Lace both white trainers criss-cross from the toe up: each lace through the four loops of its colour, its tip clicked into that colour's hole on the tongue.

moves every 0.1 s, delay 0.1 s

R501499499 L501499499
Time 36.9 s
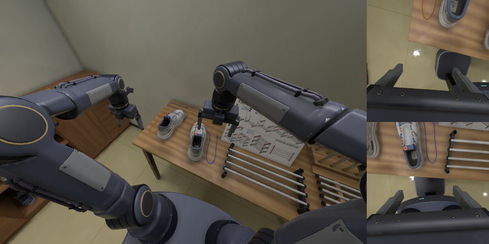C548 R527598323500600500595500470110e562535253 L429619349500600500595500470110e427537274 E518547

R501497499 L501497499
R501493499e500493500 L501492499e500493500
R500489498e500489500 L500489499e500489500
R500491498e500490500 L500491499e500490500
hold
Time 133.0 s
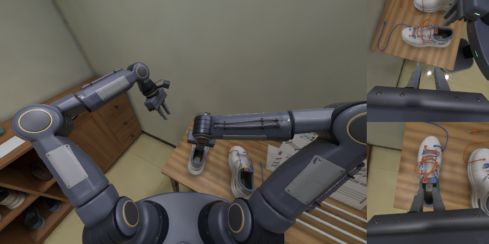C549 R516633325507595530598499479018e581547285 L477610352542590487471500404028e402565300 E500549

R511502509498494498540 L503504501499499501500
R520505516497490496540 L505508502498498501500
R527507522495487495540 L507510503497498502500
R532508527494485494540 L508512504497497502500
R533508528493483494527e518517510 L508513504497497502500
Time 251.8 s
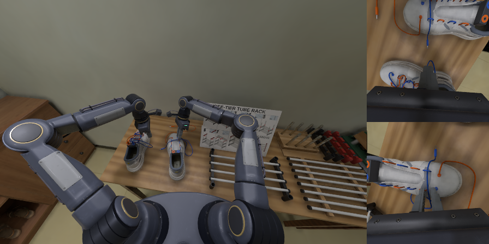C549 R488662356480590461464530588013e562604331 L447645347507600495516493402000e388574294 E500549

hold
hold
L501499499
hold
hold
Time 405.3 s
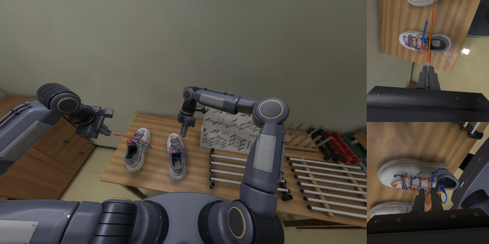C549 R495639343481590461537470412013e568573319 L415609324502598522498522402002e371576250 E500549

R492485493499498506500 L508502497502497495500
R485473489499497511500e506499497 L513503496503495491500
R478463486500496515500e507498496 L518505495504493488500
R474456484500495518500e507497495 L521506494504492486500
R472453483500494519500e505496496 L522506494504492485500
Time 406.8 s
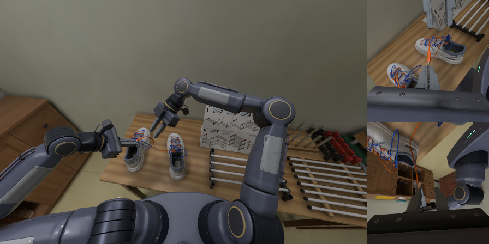C549 R463608323442568456559499419028e569571318 L443618318553572544549516415002e364600237 E500549

R501500499 L521504494500495483500
L518504494500495485500
L514503495500496488500
L510502496500498492500
hold
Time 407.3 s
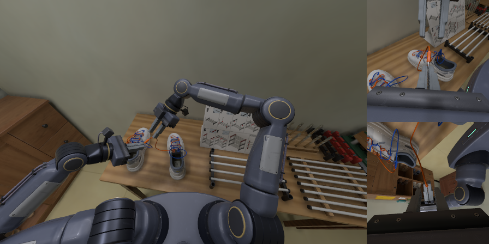C549 R462608323442568456559499419028e569572318 L452620315566557549559501419002e363611232 E500549

L503500499500500499500
hold
hold
R498503496
R495506494
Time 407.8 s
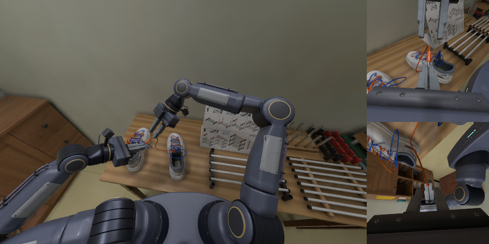C549 R462609323441568457559499419028e569572318 L452620315567555549559500419002e363612231 E500549

R492510492501500501500
R490512491
R491511491
R492509492
R494507494
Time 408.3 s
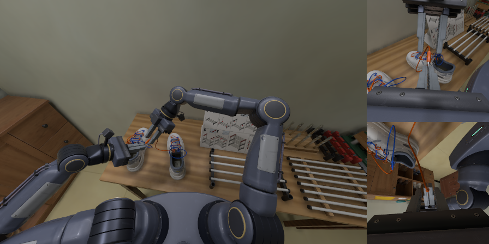C549 R458614319441568457559500419028e567572319 L452620315567555549559500419002e363612231 E500549

R496505496
R499502497
hold
hold
R501499500500500500472
hold
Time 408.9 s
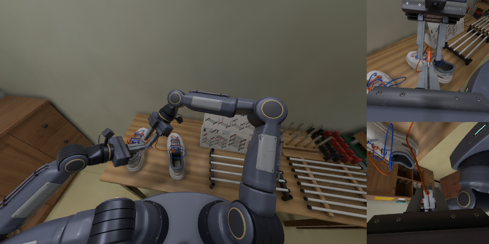C549 R456616318441568457559500419028e565573320 L452620315567555549559500419002e363612231 E500549

R501500499
hold
hold
hold
hold
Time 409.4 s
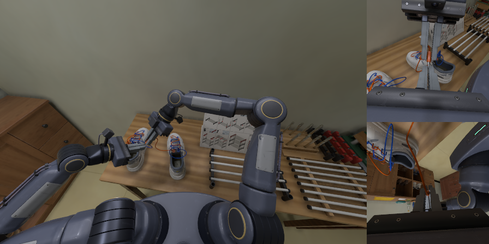C549 R456616318441568457559500419008e565573320 L452620315567555549559500419002e363612231 E500549

hold
hold
hold
L501499499500500500538
hold
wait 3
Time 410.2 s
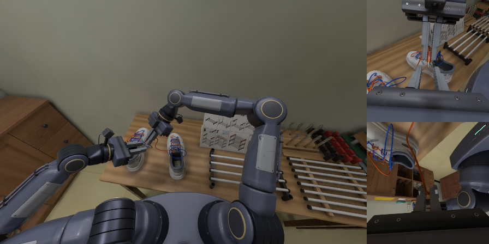C549 R456616318441568457559500419008e565573320 L452620315567555549559500419033e363612231 E500549

hold
L498497496
L493493493
R502500499502499499500 L487489490500501502500
R503501500504497498500 L484485489499502504500
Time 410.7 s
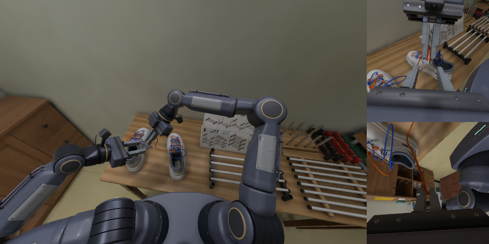C549 R456616318441568457559500419008e565573320 L450618314567555549559500419040e364613230 E500549

R505503502506494496500 L485486492498504507500
R507506503508491493500e488498501 L490490499497507510500
R509508504511489491500e485496501 L494495505496510512500
R510508505511488491500 L497497508496511514500
R510507505511487491500 L498498508495512514500
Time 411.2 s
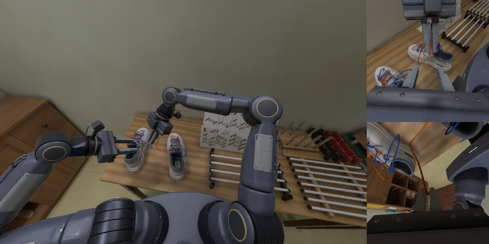C549 R459619320455580460570504429008e561571320 L444614313563568539549504413040e363607233 E500549

R510508504510486491500 L499498509495513514500
R510508504509486491500 L499498509495513512500
R510507504509487491500 L498498508495513512500
R510507505510487492500 L498498508494513511500
R511509506512487494500 L498498508494513511500
